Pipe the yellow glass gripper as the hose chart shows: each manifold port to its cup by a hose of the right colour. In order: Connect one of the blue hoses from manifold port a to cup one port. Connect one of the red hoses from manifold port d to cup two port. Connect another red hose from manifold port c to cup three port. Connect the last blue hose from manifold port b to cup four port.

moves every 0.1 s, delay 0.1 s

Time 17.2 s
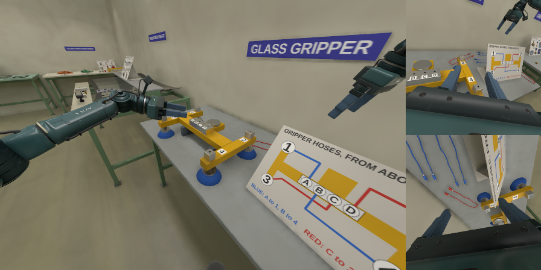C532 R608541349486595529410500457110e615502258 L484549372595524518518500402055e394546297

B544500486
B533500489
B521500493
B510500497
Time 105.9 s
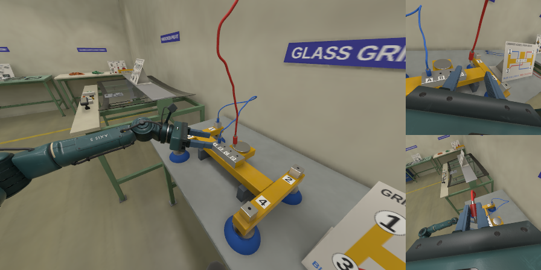C532 R533440324463544582591500542014e589479257 L512564348597524508509500400052e399554301

L534502507
L525501506
L513501503
L505500501
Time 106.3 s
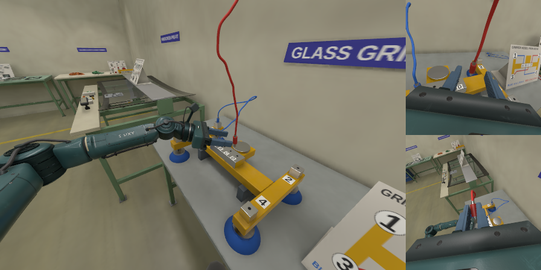C532 R533440324463544582591500542014e589479257 L525565350597524509509500400052e408553306

hold
hold
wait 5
L505499501500500498490
L510498501500500496483
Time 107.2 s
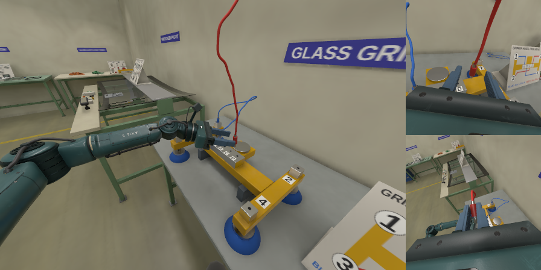C532 R533440324463544582591500542014e589479257 L526565351597524509509500400052e409554306

L513498501500500496500
L511499501501500496500
L506499501
hold
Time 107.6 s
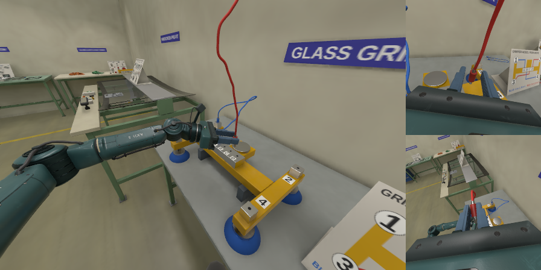C532 R533440324463544582591500542014e589479257 L530564351598518509509500400035e412557307

hold
L500500500500500500464
hold
hold
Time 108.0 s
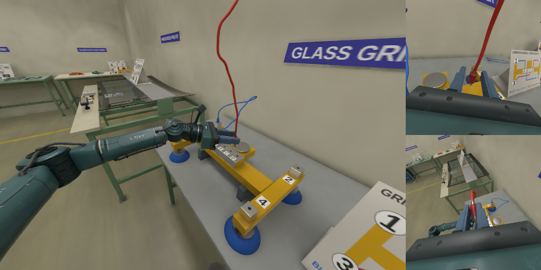C532 R533440324463544582591500542014e589479257 L530564351598518509509501400026e412557307

hold
hold
hold
L498498500
L485489500e488492496
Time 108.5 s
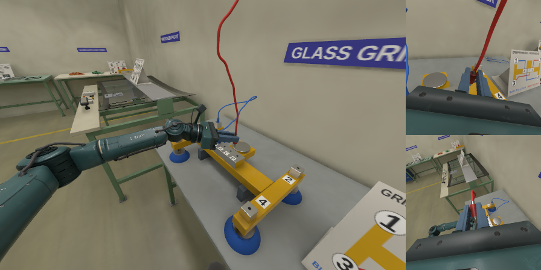C532 R533440324463544582591500542014e589479257 L530564351598518509509500400015e412557307

L473481500e479488492
L478485500e483490493
L492494500
hold
